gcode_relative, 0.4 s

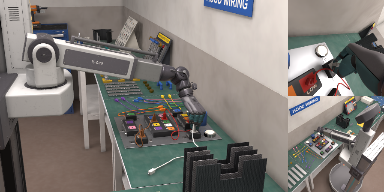R 653 -13 48, -8 -3 -100, 50 -87 -2, 0, tips 11 37 122, 17 57 121, 7 33 70, -8 29 64, -18 31 57. Base. Camera 224 -1384 678, 14 93 -33, 99 -15 0

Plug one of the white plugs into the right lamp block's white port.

G91 G1 X2.7 Y0.2 Z7.3 A0.0 B0.0 C0.0 S7.1
M100 (thumb) -4.1 -41.3 15.5
M100 (index) -6.9 41.2 14.6
M100 (middle) -0.9 2.1 10.6
M100 (ring) 0.4 0.8 10.8
M100 (little) -0.5 0.8 9.2
